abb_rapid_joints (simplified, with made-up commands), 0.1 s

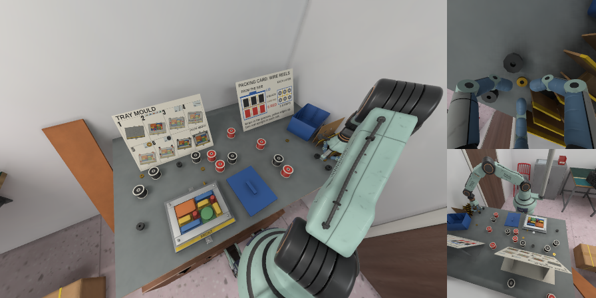R joints 65 49 82 10 46 14, 228 -533 851, 0 0 -100, 8 -100 0, 32, tips 0 -25 132, 21 12 133, -21 12 133. Torso joints 278. Base. Head -25 52. Camera 41 178 1521, 56 -26 -79, -42 -91 0
MoveAbsJ [64.5,49.4,82.4,9.8,45.6,14.1], v10, fine, tool0;
g_MoveTo 32.3;
Set_thumb [0.0,-24.6,132.4];
Set_index [20.8,11.7,132.7];
Set_middle [-20.8,11.8,132.7];
Set_torso [277.6];
Set_base [0.0,0.0,0.0];
Set_head [-24.9,52.0];

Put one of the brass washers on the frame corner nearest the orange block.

MoveAbsJ [64.5,51.4,81.8,10.2,44.1,13.6], v100, fine, tool0;
g_MoveTo 32.7;
Set_thumb [0.0,-24.3,133.0];
Set_index [21.0,11.9,132.9];
Set_middle [-21.1,12.0,132.8];
Set_base [0.0,-0.1,0.0];
Set_head [-25.0,51.9];
